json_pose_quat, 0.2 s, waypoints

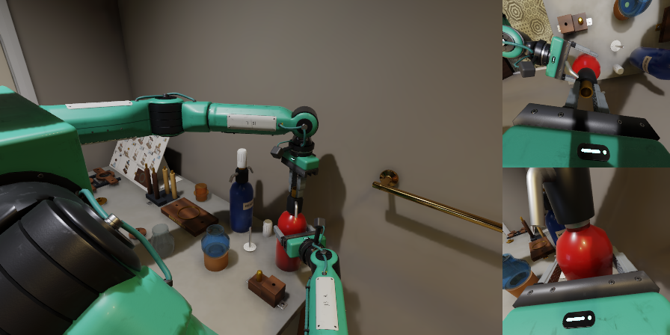R 681 -131 144, 54 83 -16, 84 -54 -1, 89. L 678 -135 284, -1 0 -100, 36 93 -1, 25. Base. Camera 58 -484 700, 68 58 -44, 66 -75 3
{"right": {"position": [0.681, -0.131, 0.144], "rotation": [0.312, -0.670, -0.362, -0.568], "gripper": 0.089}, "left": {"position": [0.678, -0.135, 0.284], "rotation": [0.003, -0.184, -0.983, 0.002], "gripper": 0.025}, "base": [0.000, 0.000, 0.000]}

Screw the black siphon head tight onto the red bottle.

{"right": {"rotation": [0.311, -0.669, -0.363, -0.569], "gripper": 0.072}, "left": {"position": [0.678, -0.135, 0.283], "rotation": [0.005, -0.193, -0.981, 0.002], "gripper": 0.036}}
